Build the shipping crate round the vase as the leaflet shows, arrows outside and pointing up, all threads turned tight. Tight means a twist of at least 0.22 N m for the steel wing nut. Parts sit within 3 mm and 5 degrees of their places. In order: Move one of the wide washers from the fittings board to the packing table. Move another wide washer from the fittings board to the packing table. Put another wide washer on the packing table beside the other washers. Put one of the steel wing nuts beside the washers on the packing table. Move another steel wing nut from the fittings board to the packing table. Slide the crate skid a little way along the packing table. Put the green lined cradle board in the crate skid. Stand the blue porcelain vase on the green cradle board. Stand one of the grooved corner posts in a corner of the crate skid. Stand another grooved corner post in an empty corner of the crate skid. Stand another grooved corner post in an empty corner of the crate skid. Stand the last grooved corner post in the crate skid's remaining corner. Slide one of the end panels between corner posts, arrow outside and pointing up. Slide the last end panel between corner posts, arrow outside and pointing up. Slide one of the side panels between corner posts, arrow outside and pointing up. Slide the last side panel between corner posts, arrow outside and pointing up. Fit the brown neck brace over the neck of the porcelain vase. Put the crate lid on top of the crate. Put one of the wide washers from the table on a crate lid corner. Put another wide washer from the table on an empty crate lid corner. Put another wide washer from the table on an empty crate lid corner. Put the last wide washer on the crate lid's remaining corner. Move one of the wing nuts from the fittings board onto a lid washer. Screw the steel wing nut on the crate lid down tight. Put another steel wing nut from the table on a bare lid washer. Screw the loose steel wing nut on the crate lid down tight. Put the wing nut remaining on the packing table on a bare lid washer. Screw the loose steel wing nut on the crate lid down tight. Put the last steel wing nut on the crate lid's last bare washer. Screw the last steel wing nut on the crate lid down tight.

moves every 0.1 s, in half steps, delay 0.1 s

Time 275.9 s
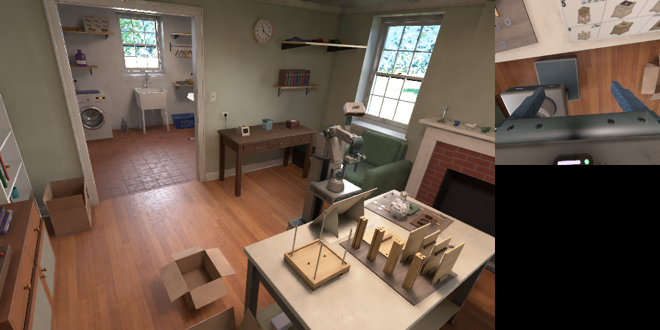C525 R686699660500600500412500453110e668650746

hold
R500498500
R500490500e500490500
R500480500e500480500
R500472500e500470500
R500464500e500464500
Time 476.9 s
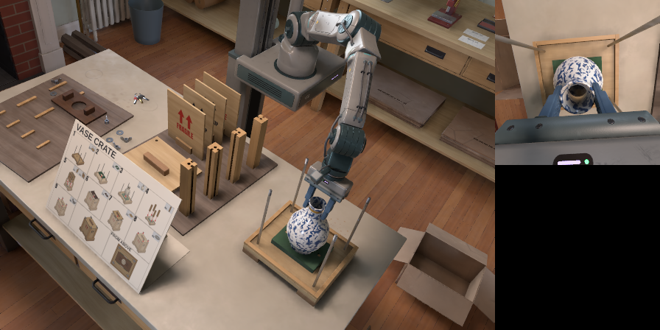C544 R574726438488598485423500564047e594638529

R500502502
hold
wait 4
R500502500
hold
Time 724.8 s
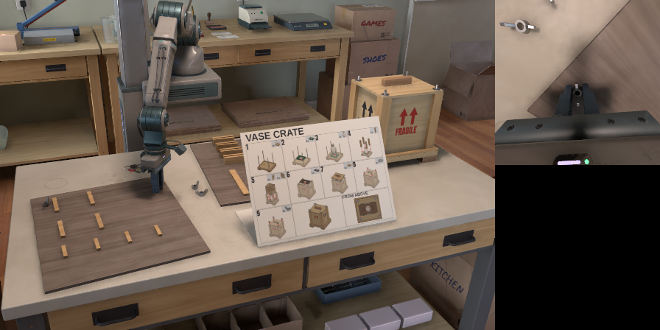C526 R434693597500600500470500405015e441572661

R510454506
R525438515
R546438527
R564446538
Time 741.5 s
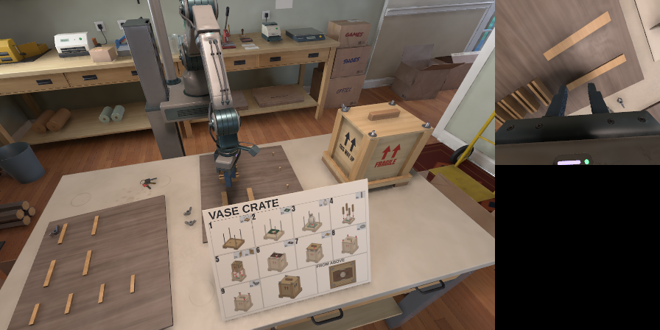C540 R480644393500600500476500403034e464523456

R411544445500468500500
R412544446500468500500
R414542445500468500500
R419540447498470501500
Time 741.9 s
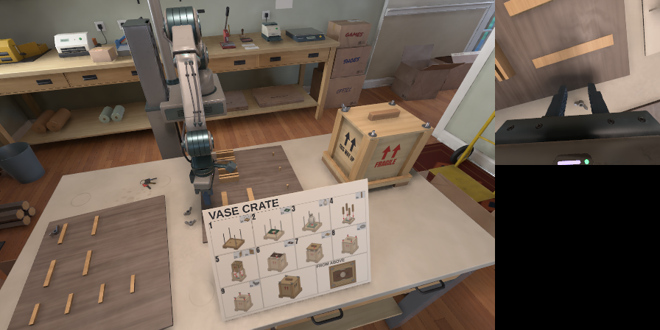C540 R462653381500600501499501400034e452533446

R423538452500472500500
R442530463500478500500
R462518477500486500500
R486508490
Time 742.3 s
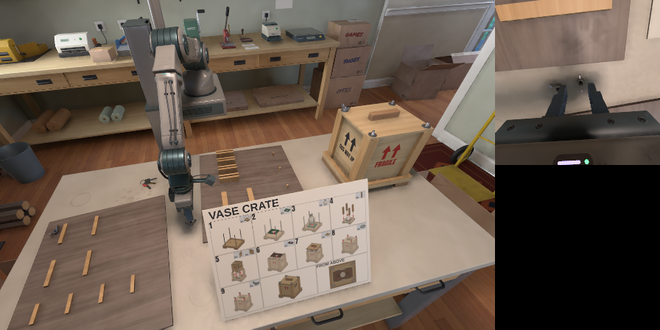C540 R447661372500600501518501402034e440546440

R495502496498498501500
hold
hold
hold
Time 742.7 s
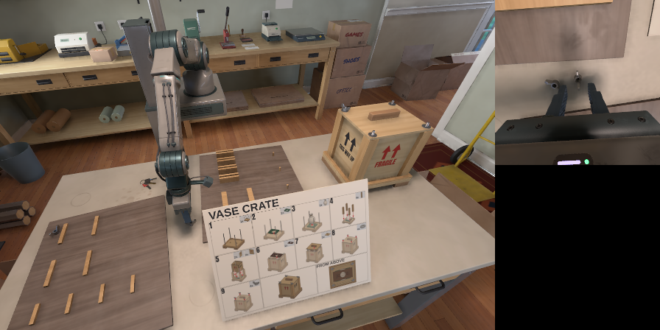C540 R446661371499600500519500402034e439547440

hold
R500508500
R503520501500498500500
R503534501
R503542498500496500500
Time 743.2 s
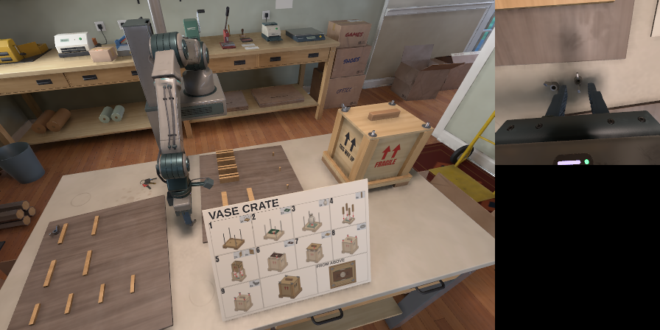C540 R446664371500600500520500402034e440548439

R502540499
R502532499
R500520500
hold
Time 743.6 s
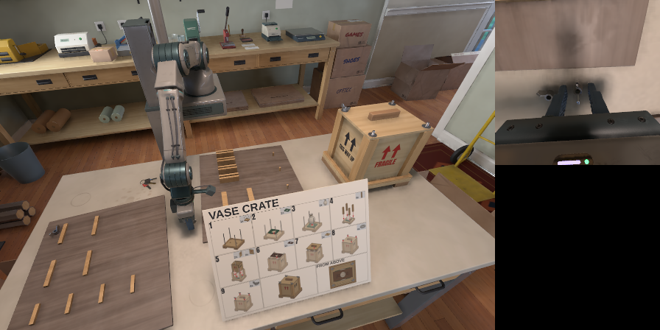C540 R447672371500600500521500402034e440555437

R498502501
R498502501500500500466
hold
hold
